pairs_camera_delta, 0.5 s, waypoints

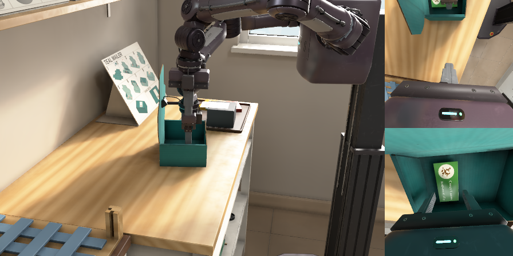R -15 54 1584, -2 93 36, -1 -36 93, 68. L -11 -50 1322, -3 93 35, 100 6 -8, 0. Base. Camera 1534, 2 -93 -36

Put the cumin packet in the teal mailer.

R: position x=+5 y=-90 z=+28 rotation rx=+0.2 ry=-6.5 rz=-2.3 grip=+12 | L: position x=-6 y=-13 z=+16 rotation rx=-2.0 ry=+18.1 rz=+10.1 grip=+1 | base forward=+0 left=+0 turn_left=+0.0
